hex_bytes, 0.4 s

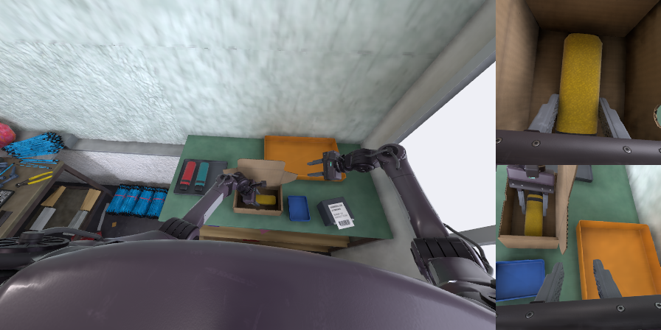R 278 644 387, -57 77 29, 7 -31 95, 40. L 48 846 327, 41 91 -3, -8 0 -100, 52. Base. Head 6 57. Camera 874, 0 84 54, 100 0 0

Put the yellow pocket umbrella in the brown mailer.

800800800800800800A387E07FD8537F18047FE5BE800800800800800
